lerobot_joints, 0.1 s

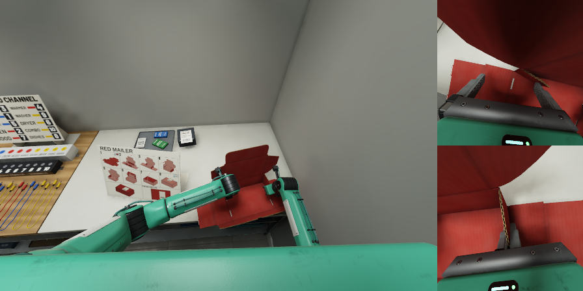R joints -3 9 0 93 16 -69 -17, 512 -290 18, 35 11 -93, 29 -96 -1, 2. L joints 31 8 -73 85 15 -87 87, 479 -38 59, 28 8 -96, 29 -96 0, 110. Torso joints 914. Base. Head -2 49. Camera 126 -1 852, 65 -2 -76, -3 -100 0
{"right_j1.pos": -3.1, "right_j2.pos": 9.5, "right_j3.pos": -0.3, "right_j4.pos": 93.3, "right_j5.pos": 16.0, "right_j6.pos": -69.3, "right_j7.pos": -17.1, "right_grip.pos": 2, "left_j1.pos": 31.0, "left_j2.pos": 7.8, "left_j3.pos": -72.9, "left_j4.pos": 85.3, "left_j5.pos": 15.2, "left_j6.pos": -87.2, "left_j7.pos": 86.7, "left_grip.pos": 100, "t1.pos": 914.2, "forward.pos": 0.0, "left.pos": 0.0, "turn_left.pos": 0.0, "pan.pos": -1.6, "tilt.pos": 49.3}

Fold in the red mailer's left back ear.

{"right_j1.pos": -2.5, "right_j2.pos": 9.2, "right_j3.pos": -0.8, "right_j4.pos": 90.7, "right_j5.pos": 15.2, "right_j6.pos": -68.0, "right_j7.pos": -17.3, "right_grip.pos": 0, "left_j1.pos": 31.2, "left_j2.pos": 7.6, "left_j3.pos": -72.8, "left_j4.pos": 85.0, "left_j5.pos": 15.4, "left_j6.pos": -87.2, "left_j7.pos": 86.6, "left_grip.pos": 100, "t1.pos": 913.1, "forward.pos": -0.1, "left.pos": 0.1, "turn_left.pos": 0.0, "pan.pos": -1.4, "tilt.pos": 49.3}
